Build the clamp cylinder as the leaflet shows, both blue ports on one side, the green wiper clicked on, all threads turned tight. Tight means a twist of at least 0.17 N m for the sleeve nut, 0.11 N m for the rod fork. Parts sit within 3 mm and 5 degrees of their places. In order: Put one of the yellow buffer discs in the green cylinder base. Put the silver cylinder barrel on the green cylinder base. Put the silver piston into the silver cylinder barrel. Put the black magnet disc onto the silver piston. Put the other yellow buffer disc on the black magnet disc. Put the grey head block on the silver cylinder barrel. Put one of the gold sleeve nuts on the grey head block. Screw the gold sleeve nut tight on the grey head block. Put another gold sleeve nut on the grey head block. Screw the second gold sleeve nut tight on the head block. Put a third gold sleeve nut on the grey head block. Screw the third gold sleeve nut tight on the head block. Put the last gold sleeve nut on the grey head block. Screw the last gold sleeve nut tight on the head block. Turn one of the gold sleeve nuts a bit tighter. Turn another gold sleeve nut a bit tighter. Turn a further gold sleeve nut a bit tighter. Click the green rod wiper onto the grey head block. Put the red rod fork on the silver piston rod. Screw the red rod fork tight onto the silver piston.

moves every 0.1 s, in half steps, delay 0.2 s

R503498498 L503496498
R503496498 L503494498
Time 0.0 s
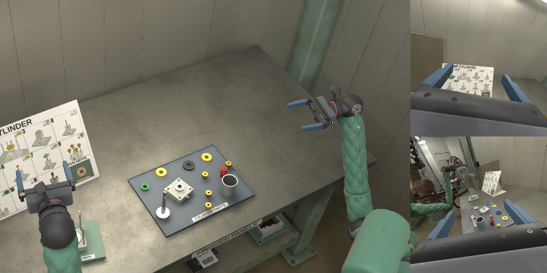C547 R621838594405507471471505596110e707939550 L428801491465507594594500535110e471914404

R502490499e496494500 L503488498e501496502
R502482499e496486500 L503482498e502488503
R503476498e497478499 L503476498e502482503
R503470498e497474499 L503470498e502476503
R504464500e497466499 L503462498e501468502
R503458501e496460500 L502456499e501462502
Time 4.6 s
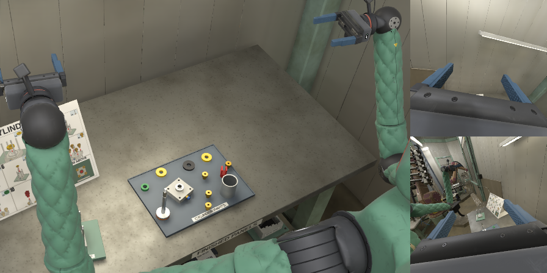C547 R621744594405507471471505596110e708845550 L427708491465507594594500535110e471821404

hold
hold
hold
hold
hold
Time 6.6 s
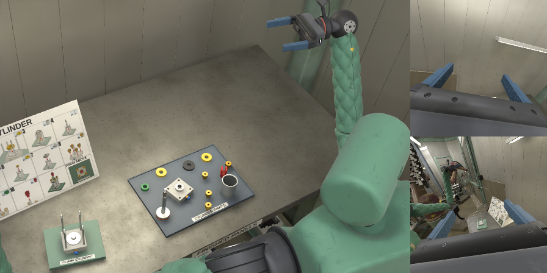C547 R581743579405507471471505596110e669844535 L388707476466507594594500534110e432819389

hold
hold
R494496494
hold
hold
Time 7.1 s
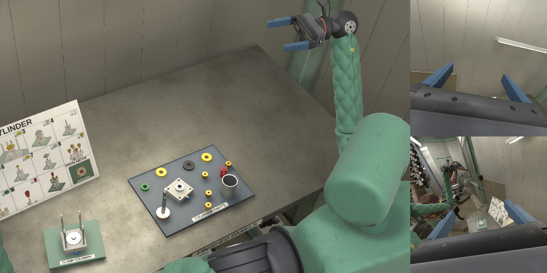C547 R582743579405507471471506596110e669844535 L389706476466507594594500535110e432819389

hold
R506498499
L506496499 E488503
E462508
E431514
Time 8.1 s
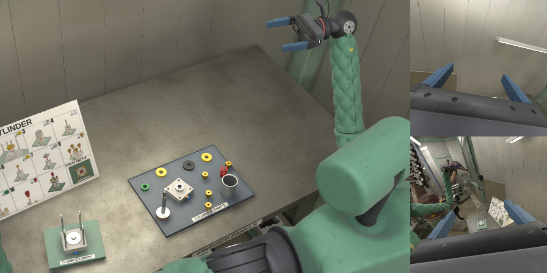C547 R582743579405507471471505596110e669844535 L388707476466507594594500534110e432820389

hold
hold
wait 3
L506496499
L507498504501502498500
L511500512502504497500
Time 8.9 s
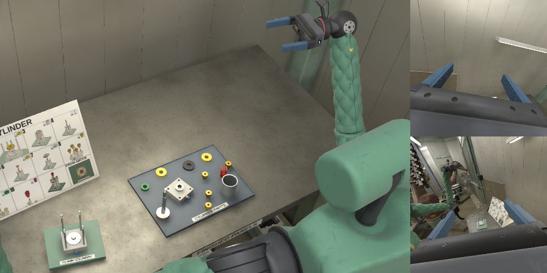C547 R582743579405507471471506596110e669844535 L388706476466507594594500534110e432820389

L515502522502508494500
L518506531503510492500e501502506
L523510541504512491500e502504508
L530514549503516488500e505506515
L535516556504520483500e504506519
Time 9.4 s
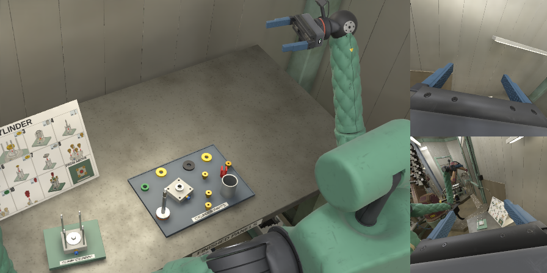C547 R582743579405507471471506596110e669844535 L391708483472507596596495529110e432820391

L542516563505522482500e505506522
L548520572504524479500e505508525
L555522577506526476500e506508528
L559526582505530470500e508512532
L565526583505530467500e509510534
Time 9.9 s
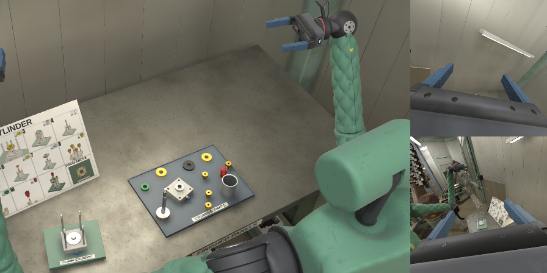C547 R582743579405507471471506596110e669844535 L401714500492507599597477509110e433822395

L572526588504532464500e509508537
L579528587505534460500e509510537
L582528587502534456500e510510540
L583530588500536452500e511510545
L588530589498536448500e514510548
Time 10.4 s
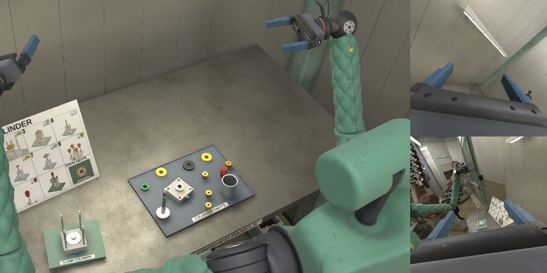C547 R582743579405507471471506596110e669844535 L419722524523500597582446481110e435824403

L592532589494536443500e515510550
L593532587491536441500e515508550
L592538589488536437500e517508554
L591538591485536435500e519508555
L587542590481534435500e519508558
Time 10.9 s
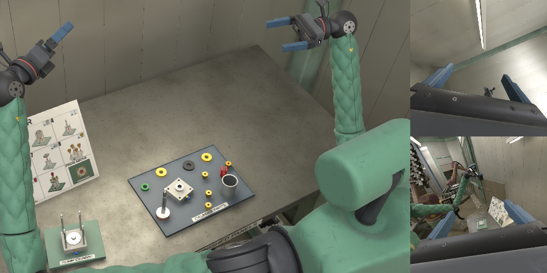C547 R582743579405507471471506596110e669844535 L442732549550485585535413465110e438826414

L586548592476532431500e521508559
L587556593471532428500e523508560
L587564597464532427500e524506561
L584572598461528429500e524504561
L585584601456526428500e527504561
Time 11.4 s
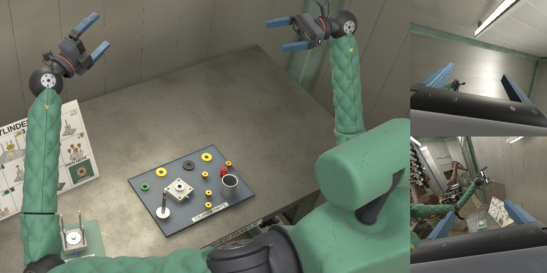C547 R582743579405507471471506596110e669844535 L465746575559466573465407485110e443827426

L585598601453524429500e527502561
L586614602449522428500e529500562
L587628597442520431500e529500562
L588642591438516433500e528498559
L590660585435512436500e528494559
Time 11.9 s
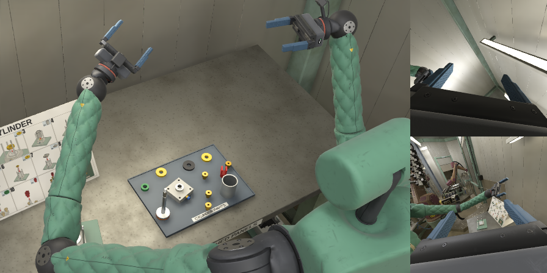C547 R582743579405507471471506596110e669844535 L486773602551461577417454531110e449828440

L589674575431510438500e530492560
L587684561430506442500e528490559
L585698549426502445500e528488559
L576696533426496449500e527484558
L559676519430490454500
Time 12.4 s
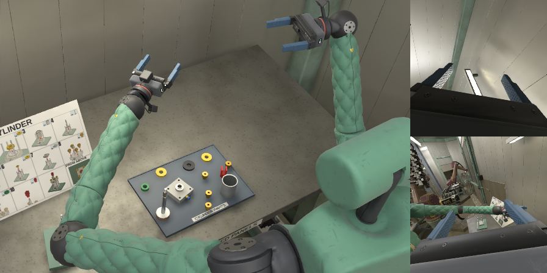C547 R582743579405507471471506596110e669844535 L512825625541490590418539542110e456828452

L541656510435486457500
L523622505440484461500e519474551
L512592503443482463500e516468549
L503564502448482466500e514468545
L504548501453482467500e515472546
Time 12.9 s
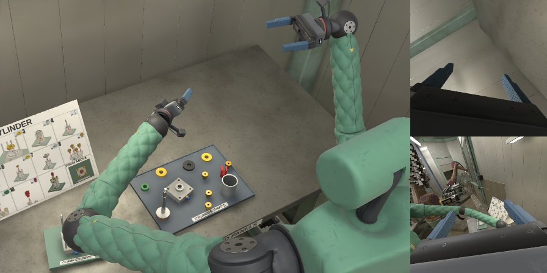C547 R582743579405507471471506596110e669844535 L521861629534525591439579502110e461825461

L506530499455482466500e513470542
L510522492457484467500e513470539
L517514489457488467500e514472538
L523508486459490468500e516478537
L529506481460492469500e517482533
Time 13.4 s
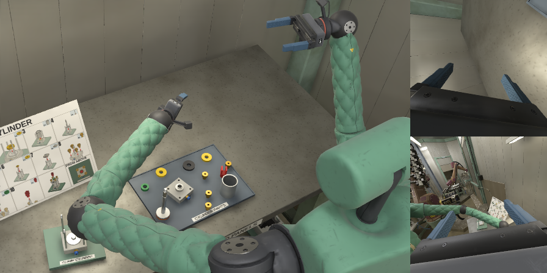C547 R582743579405507471471506596110e669844535 L523873629533551580469585458110e462820468

L533498479461496468500e521486533
L537494476463498469500e522490531
L538488475465498470500e522492531
L539486473465500470500e524494530
L539484473466502471500e525494531
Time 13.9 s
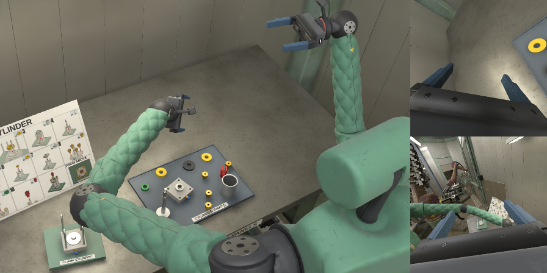C547 R582743579405507471471506596110e669844535 L531874624546565560496570428110e463815473

L540482471467504474500e526496529
L540480471470504476500e526496526
L539480470470504476500e526496526
L533480471472504477500e524496525
L530480472474504478500e524498525
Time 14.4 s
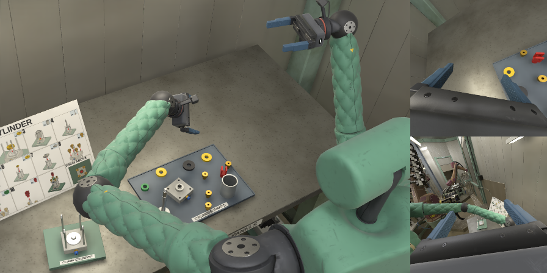C547 R582743579405507471471506596110e669844535 L542870617564566539509544411110e465812477

L529480474475504479500e524496525
L526482474478506483500e524496525
L523482477479506484500e525498524
L521482478481504485500e525500521
L518484480483504489500e523500520
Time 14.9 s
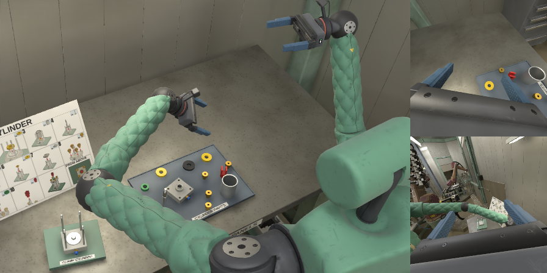C547 R582743579405507471471506596110e669844535 L550866610578559520511518402110e467809480

L515486481485504490500e523500520
L511486483487504491500e521500519
L509486487489502491500e521500519
L507490490491502492500e521502516
L505490492493502496500
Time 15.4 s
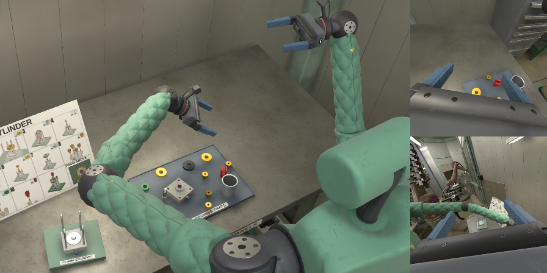C547 R582743579405507471471506596110e669844535 L554863607583554511510505401110e468808482

hold
L502494494498500499500
hold
hold
hold
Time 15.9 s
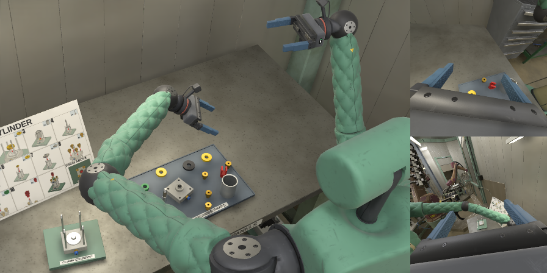C547 R582743579405507471471506596110e669844535 L555861605585552508509500400110e468807482

hold
hold
L498496496
L499494494
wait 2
L498498496
L499510497
